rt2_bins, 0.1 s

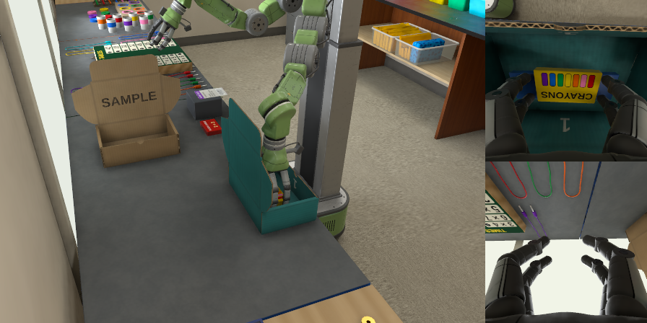R 575 -197 983, 64 0 -77, 0 100 -1, 50, tips 18 -33 147, 18 33 147, -18 33 146, -18 -33 146. L 433 642 795, 4 0 -100, -2 100 0, 109, tips 18 63 146, 18 -63 146, -18 -62 147, -18 62 146. Base. Camera 851 1536 1534, -29 -78 -55, -94 35 0

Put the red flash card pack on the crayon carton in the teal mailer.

0 128 128 128 128 128 128 153 128 128 128 128 128 128 128 128 128 128 128 128 127 129 141 128 128 128 34 128 128 128 128 128 128 128 128 128 128 128 128 128 128 128
